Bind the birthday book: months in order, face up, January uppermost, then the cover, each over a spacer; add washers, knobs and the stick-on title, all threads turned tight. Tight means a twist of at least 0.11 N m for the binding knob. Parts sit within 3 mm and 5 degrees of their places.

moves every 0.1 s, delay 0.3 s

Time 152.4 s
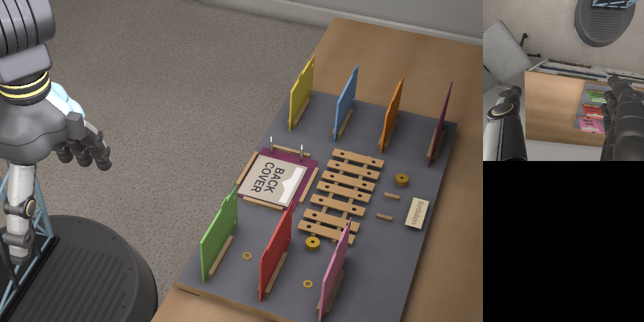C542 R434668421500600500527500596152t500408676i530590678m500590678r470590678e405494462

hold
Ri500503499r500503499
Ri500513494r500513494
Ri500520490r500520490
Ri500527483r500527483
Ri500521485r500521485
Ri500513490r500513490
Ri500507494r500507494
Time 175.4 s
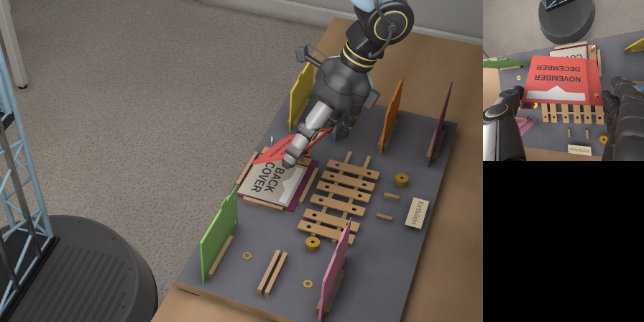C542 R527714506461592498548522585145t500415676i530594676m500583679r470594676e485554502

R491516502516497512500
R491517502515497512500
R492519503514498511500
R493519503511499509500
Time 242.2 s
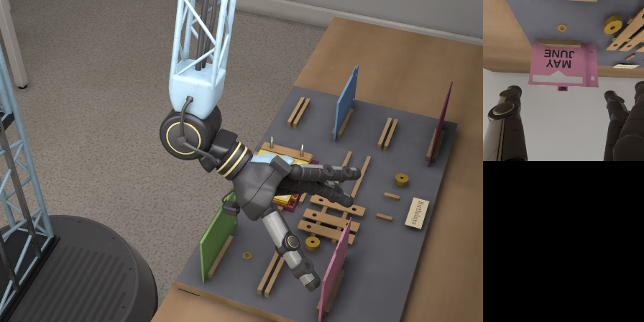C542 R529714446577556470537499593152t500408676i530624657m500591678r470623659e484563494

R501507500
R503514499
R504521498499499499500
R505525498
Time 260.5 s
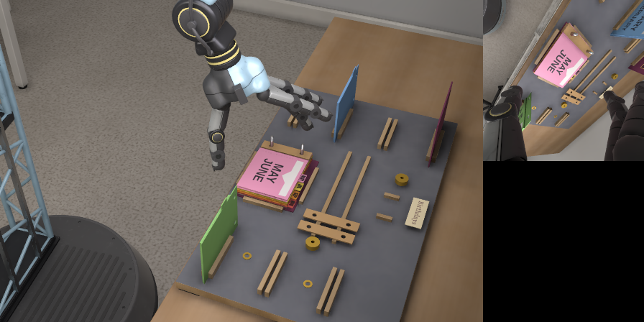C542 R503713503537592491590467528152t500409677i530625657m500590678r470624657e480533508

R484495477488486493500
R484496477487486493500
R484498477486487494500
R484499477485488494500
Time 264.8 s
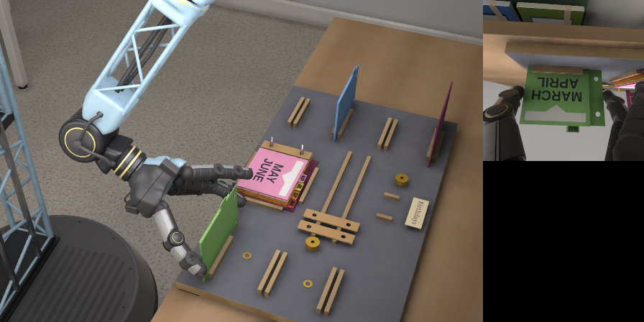C542 R484731464578555469537500593149t500414676i530625657m500586678r470624657e488594502

R501474502500501501500i500492506r500492505
R503477504501503504500i500493505r500493505
R506484507501504507500r500494504e505461513
R508491512501506511500
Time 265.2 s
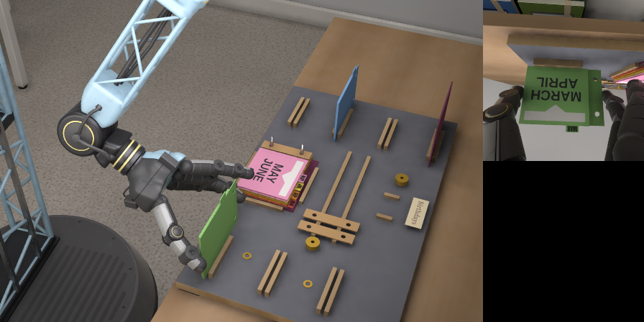C542 R484726464578555469537500593146t500414676i530615665m500583678r470615665e489590503

R511496516502508515500
R512498519503509517500
R513498521504508518500
R513499521505507519500
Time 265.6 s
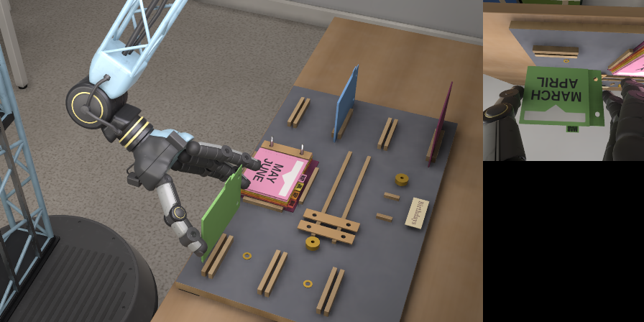C542 R485720466572560467541502591146t500414676i530609669m500584678r470607670e491576508

R514499521507505519500
R515500521508503519500
R515500521509502519500
R515501521510501519500
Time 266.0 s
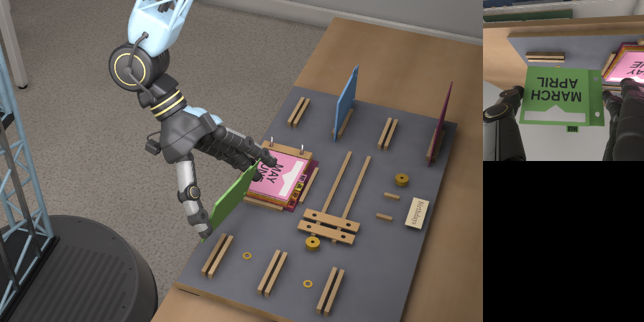C542 R490720475550578463550509586146t500414676i530608670m500584678r470606671e492558522

R514501521511501519500
R514501519511500518500
R515501519512500518500
R515502519512499518500
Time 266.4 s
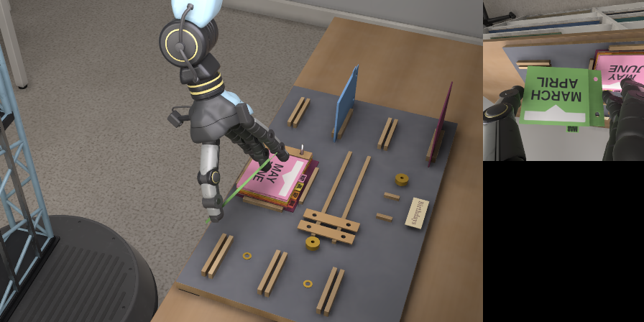C542 R495720484527592471550512586146t500414676i530608670m500584678r470606671e489544528

R515503519512499517500
R515503519512499517500
R515503519513499516500e497514470
R515503519513499516500e500521475
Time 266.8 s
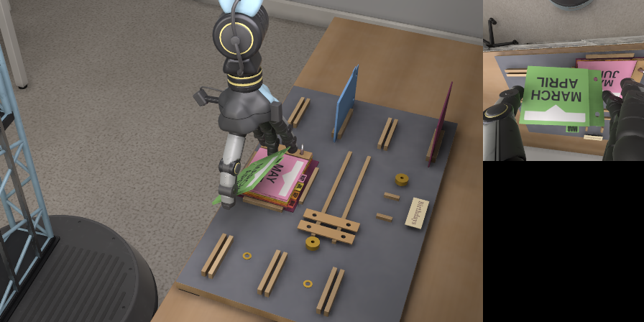C542 R499721491507598483547512587146t500414676i530608670m500584678r470606671e486539521

R514504520513499517500e502527478
R515503519512499517500
R514504519512499516500
R514506518512499515500
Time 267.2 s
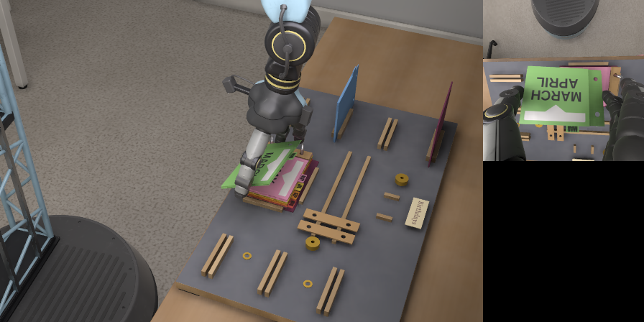C542 R505722501481598501543507590146t500414676i530608670m500584678r470606671e485544511

R512509517511499514500
R509512512508499511500
R505515508505499507500
R502513504
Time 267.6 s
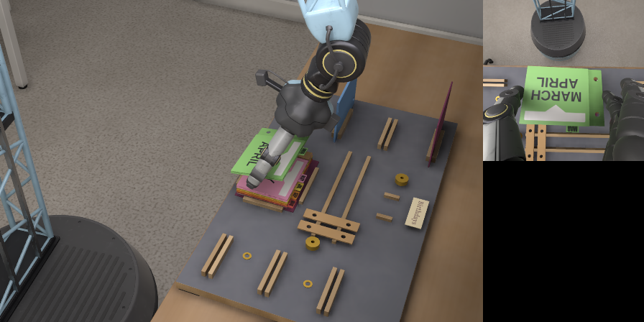C542 R510723509459590516540502592146t500414676i530608670m500584678r470606671e487557506

R500508502
hold
hold
hold
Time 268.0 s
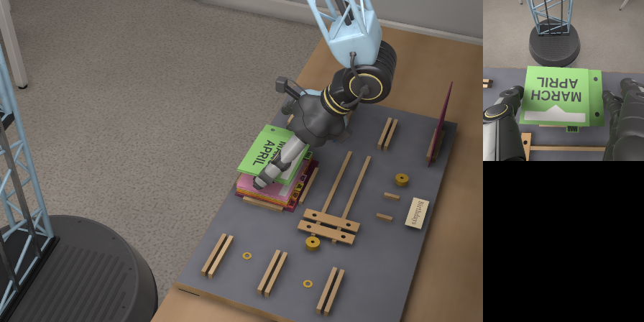C542 R513729513449583522538499592146t500414676i530608670m500584678r470606671e489571505

R499503499500500501500
R499507498
R499509498
R500508499
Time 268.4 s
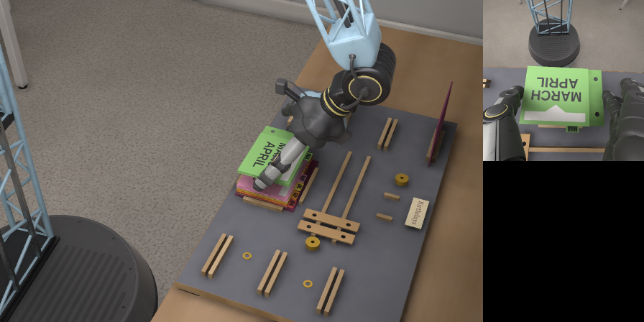C542 R513729513449583522538499592146t500414676i530608670m500584678r470606671e489571505

R499509500
R499511500
R500512500
R500510500t500503501i500499500m500496502r500499500
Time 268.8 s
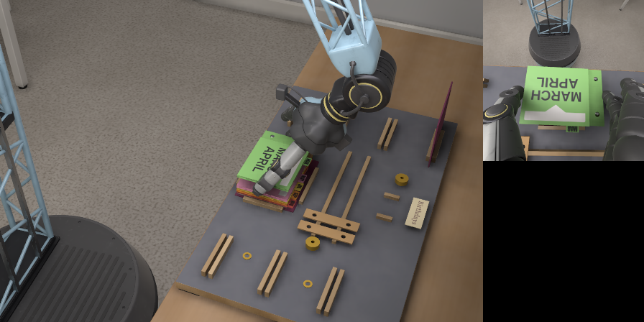C542 R512732513448583522538499592146t500414676i530608670m500584678r470606671e490575505

R500507500t500501500m500498500
R500504500t500499500i500501500m500500499r500501500
R500502500m500501500
Rt500499501
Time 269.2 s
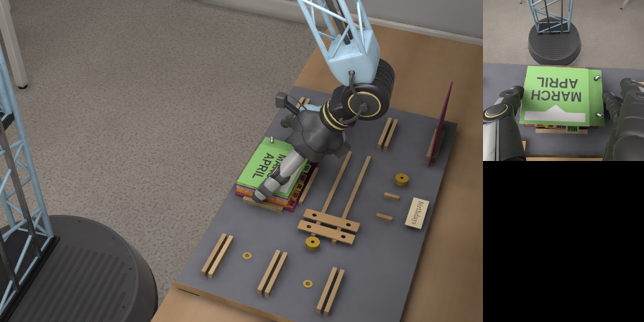C542 R512737513448583522538499592147t500414676i530608670m500584678r470606671e490579505

Rm500501501r500499500
Rt500497500m500502500
Ri500506496m500502500r500508494
R502495499i500507495m500502500r500514490
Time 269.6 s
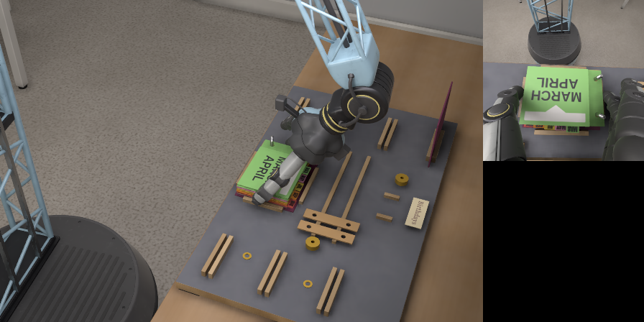C542 R512738513448583522538499592150t500413676i530609669m500586678r470607671e490580505

R504487498i500507495r500514490
R508479496500502500500i500507495r500510492
R510475493498505500500i500506495r500506495
R512476490496510499500i500505496
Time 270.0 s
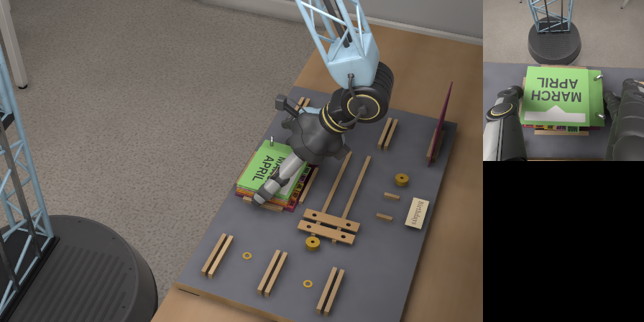C542 R512738513448583522538499592152t500410676i530612668m500588678r470610668e490580505

R511480489495514498500i500505496r500502498
R510485487494516497500t500503500i500506495m500496500
R508489487493517497500t500506500m500493500r500501499
R508492487493517497500t500509500i500503497m500491500
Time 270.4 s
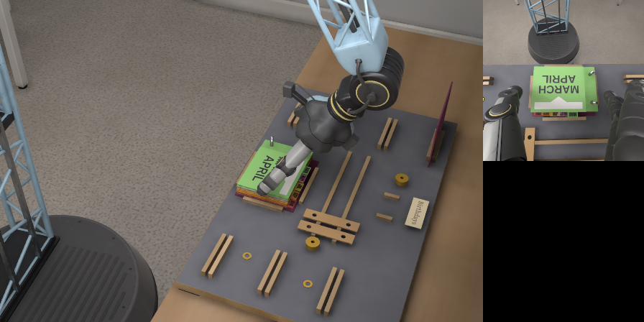C542 R516728510451584523545502589152t500410676i530619662m500589678r470623658e489572504

R508494488493518497500t500510500m500490500e498485501
R508494487493518497500t500509500m500490500e498486500
R507495488493517497500t500507500m500490500
R507495487492517497500t500506500m500490500
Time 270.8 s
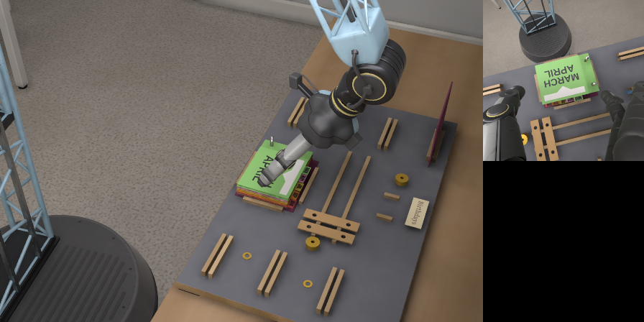C542 R520724505460588526565507576142t500416676i530624658m500581678r470624657e487565501

R507496487492517497500t500506499m500489500
R508497488493517497500t500507499m500489500
R508498488493517497500t500508499m500489500
R508498487492517497500t500508500m500495500
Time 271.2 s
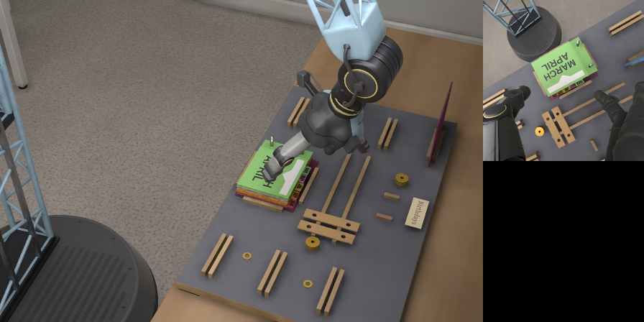C542 R524722500470592525582511557120t500425677i530625657m500568678r470625657e486559501

R507500488492517496500t500508500m500495500
R507501490493517496500t500509500m500496500
R508502489493518497500t500509500
R509502488493518497500t500500501i500498502m500495500r500498502
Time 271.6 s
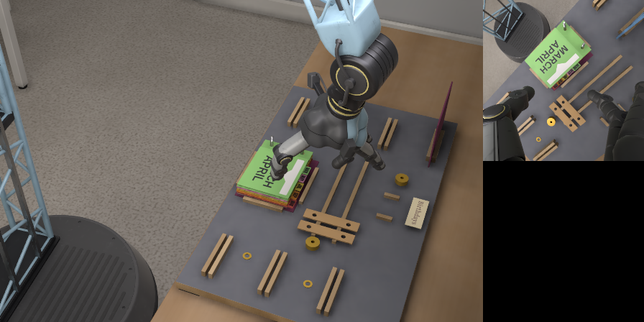C542 R527721494480595522593512534099t500434676i530625657m500556678r470625657e486555502

R508504489492517497500t500498500i500500501m500499500r500500501
R508504489492517496500t500501500
R508505489492517496500t500505500
R508505488493517496500t500500499
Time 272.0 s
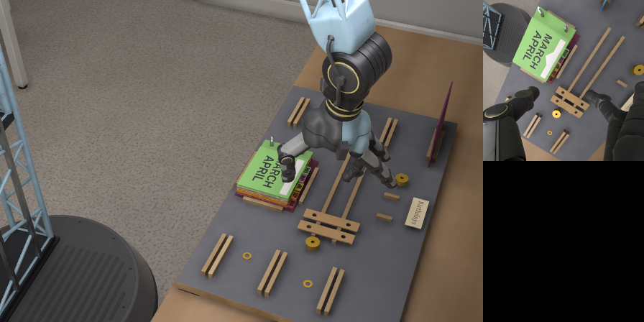C542 R531721491488598517599510511088t500442676i530625657m500553678r470625657e486554505

R508507489493517497500t500502500i500499500m500496500r500499500
R508509490493516497500i500501498m500501500r500502498
R507512493494513498500t500501500m500500499
R504516494496509498500t500503500i500503497m500502500r500503497
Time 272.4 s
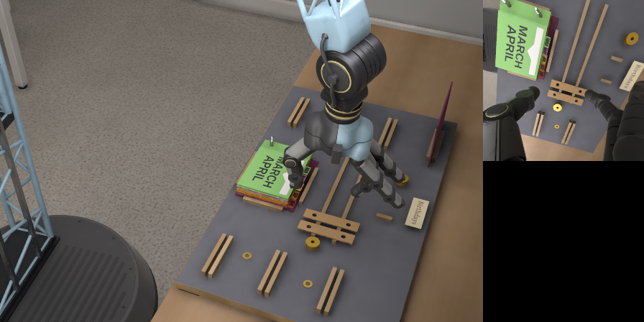C542 R534724485497600508598505483086t500443676i530623658m500552678r470623659e488554509

R502518496498505499500i500503497r500505496
R501515498499502499500i500503497
R500508500i500506494
hold
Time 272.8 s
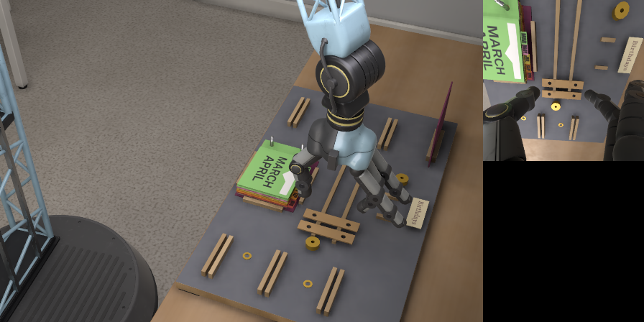C542 R537728482500600501593500464085t500443676i530619662m500551678r470621660e490558514

hold
hold
R500506500
R499512500
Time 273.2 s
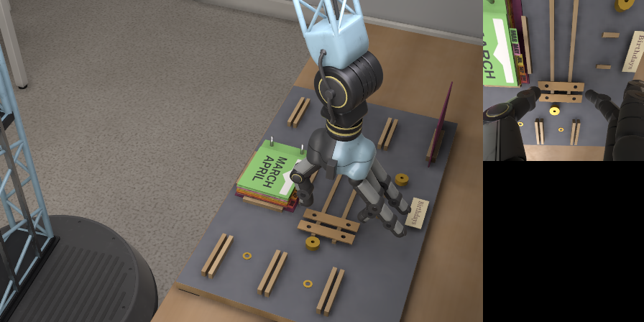C542 R538732481501600500593499462084t500445676i530618663m500552678r470623658e491562514

R499515500499500501500
R499512500
hold
hold
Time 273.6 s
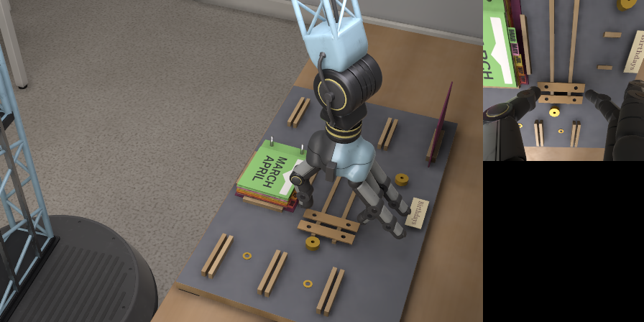C542 R537735481501600500593499463084t500445676i530619662m500552678r470623658e491564514

R500500500
Rt500503500m500497500r500501499
Rt500505500m500495500
hold
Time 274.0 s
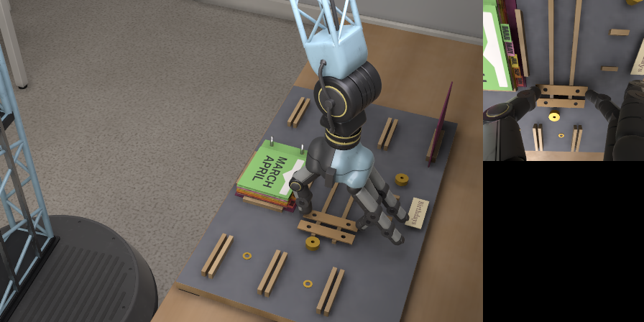C542 R537738481500600499593499463084t500445676i530619662m500552678r470623658e492567515

Rt500505499m500495498
Rt500505497m500495496
Rt500501499m500499500
Rt500503500i500504497m500494501r500500499
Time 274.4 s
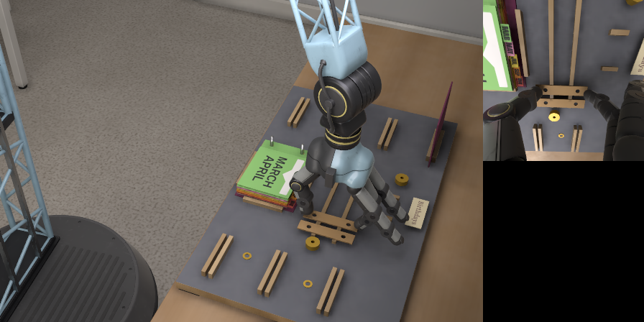C542 R537738481500600499593499463077t500448676i530619662m500549678r470623659e492567515

Ri500501499r500498502
Rt500505500i500499500m500492498r500497502
Ri500497502r500498501
Rt500506500i500494504r500499501
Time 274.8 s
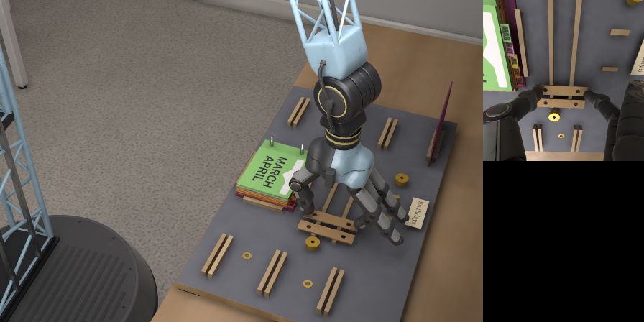C542 R537738481500600499593499463075t500449675i530619662m500548677r470622660e492567515

Ri500493505
hold
R500498500
R500491501
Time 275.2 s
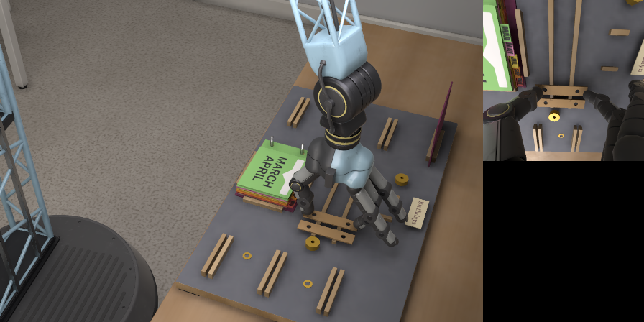C542 R537738481500600499593499463075t500449675i530617663m500548677r470614666e492567515

R498483504e499484505
R494480514e499478510
R489482527e499475516
R484484539e499473521
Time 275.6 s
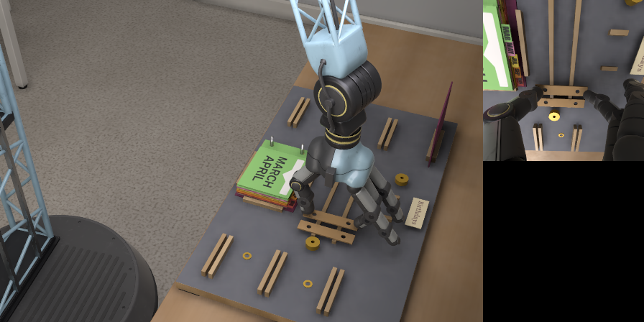C542 R537737481500600499593499463075t500449676i530612667m500548676r470617664e491566515

R481485545e499473526
R480485549501500500500e499475529
R480486550e498476528
R479488550501501501500
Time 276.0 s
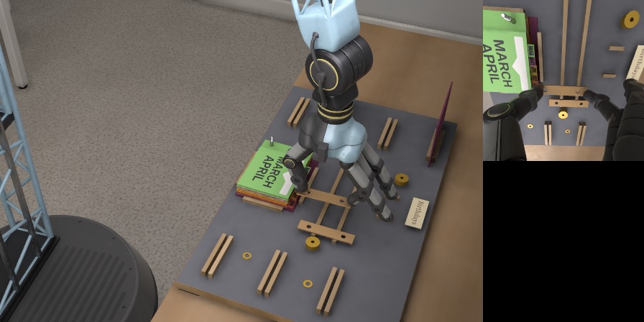C542 R533729491501600499593499462075t500449676i530612667m500548676r470617664e491556520

R480490549
R482495544
R485500538
R490508524
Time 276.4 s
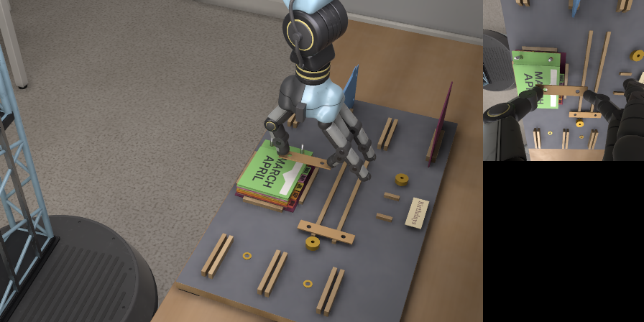C542 R526724508501600499593498462075t500449676i530612667m500548676r470617664e490545531

R495512512
R498510504
R500504501
hold
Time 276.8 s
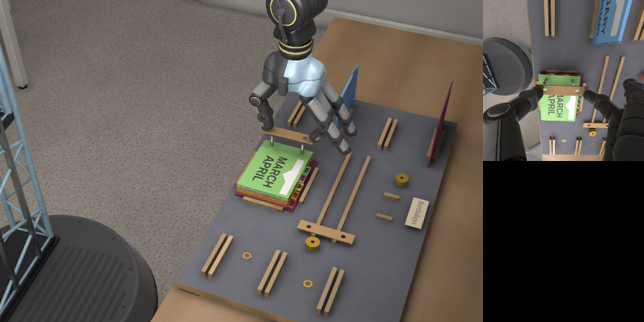C542 R518723526501600499592499462075t500449676i530612667m500548676r470617664e489542540

hold
R500501500499500500500
R500502501
R499504501498500501500
